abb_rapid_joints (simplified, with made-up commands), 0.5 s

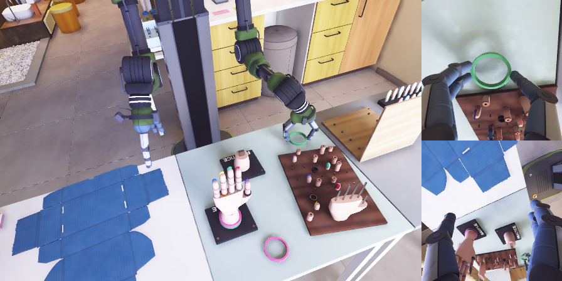R joints 3 14 115 -11 -91 -167, 564 -269 225, -1 0 -100, -94 35 0, 126, tips 0 -75 146, 12 74 147, -12 74 147. L joints 0 8 89 -36 -80 -114, 547 282 30, 0 0 -100, 42 91 0, 66, tips 0 41 145, 12 -42 147, -12 -41 147. Torso joints 673. Base. Camera 1171 -213 792, -69 15 -71, 30 95 -10
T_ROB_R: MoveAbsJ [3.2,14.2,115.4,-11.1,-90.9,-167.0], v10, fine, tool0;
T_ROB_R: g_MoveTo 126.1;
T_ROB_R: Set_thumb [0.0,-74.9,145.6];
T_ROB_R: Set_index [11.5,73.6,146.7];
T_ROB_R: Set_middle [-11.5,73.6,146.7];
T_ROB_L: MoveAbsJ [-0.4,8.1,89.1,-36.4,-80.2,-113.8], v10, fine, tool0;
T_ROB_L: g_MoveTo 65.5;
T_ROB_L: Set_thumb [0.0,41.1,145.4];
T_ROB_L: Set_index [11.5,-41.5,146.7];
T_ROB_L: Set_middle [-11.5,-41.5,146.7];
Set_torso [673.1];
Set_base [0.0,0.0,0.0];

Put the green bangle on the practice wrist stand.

T_ROB_L: MoveAbsJ [-12.4,12.8,93.0,-39.1,-94.2,-109.7], v200, fine, tool0;
T_ROB_L: g_MoveTo 50.2;
T_ROB_L: Set_thumb [0.0,32.9,144.8];
T_ROB_L: Set_index [11.5,-32.8,145.6];
T_ROB_L: Set_middle [-11.5,-33.7,145.6];
